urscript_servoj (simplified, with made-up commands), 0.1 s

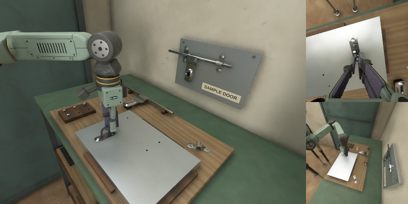R joints -79 101 77 123 73 94 144, 597 105 75, 0 -1 -100, 17 98 -1, 7. Torso joints 590. Camera 423 -295 406, 56 66 -49, 78 -62 6
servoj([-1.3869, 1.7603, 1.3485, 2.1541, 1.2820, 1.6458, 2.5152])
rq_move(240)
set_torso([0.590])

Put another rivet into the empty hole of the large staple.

servoj([-1.3865, 1.7524, 1.3616, 2.1579, 1.2953, 1.6379, 2.5142])
rq_move(255)
